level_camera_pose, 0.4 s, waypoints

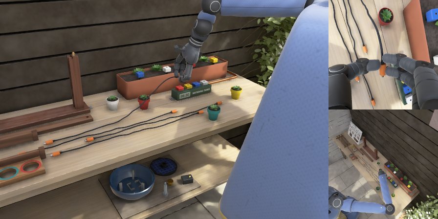R 79 530 1310, -33 93 15, -20 -22 95, 5, tips 0 -17 158, 15 7 161, -15 15 160. Base. Camera 687, 1 47 88, 100 -2 0
R520633578467593515480478595005t500500500i500500500m500500500 B500500500

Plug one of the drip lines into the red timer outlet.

R521631579462591517485475596000t500513493i500487493m500488494
